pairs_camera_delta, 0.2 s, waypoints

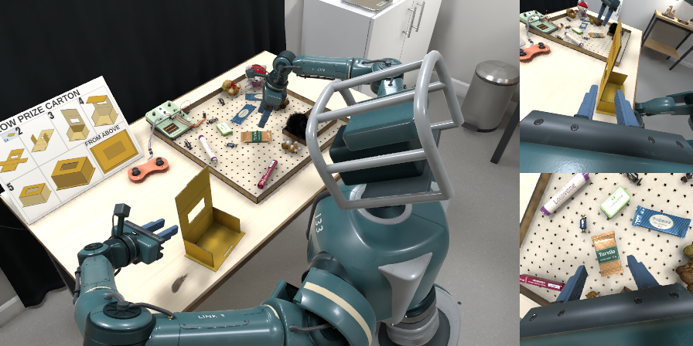R 6 -185 1443, -33 69 65, -1 -69 72, 70. L -219 127 1028, 47 -22 85, 86 33 -39, 30. Base. Camera 1712, -1 -72 -69

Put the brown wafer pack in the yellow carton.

R: position x=-7 y=+29 z=+27 rotation rx=-0.1 ry=-0.4 rz=-0.5 | L: position x=+0 y=+0 z=+0 | base forward=+0 left=+0 turn_left=+0.0
